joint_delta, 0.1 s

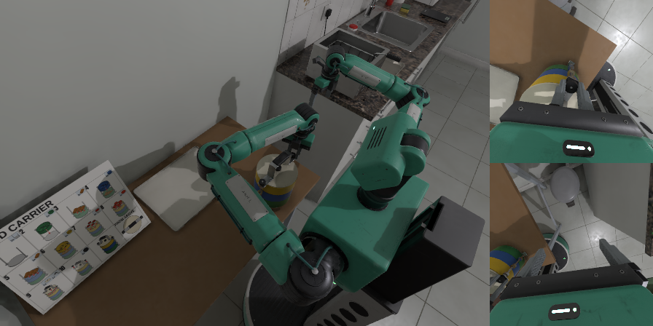R joints 104 85 -86 112 -82 107 -143, 447 -501 250, 0 0 -100, -16 -99 0, 110. L joints 95 -10 -86 97 -85 92 -146, 372 -201 181, 0 -1 -100, -96 -29 0, 23. Torso joints 577. Base. Camera 93 538 1034, 36 -52 -78, -76 -65 8

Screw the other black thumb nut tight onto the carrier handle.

L508500491500507492779515 B500500500
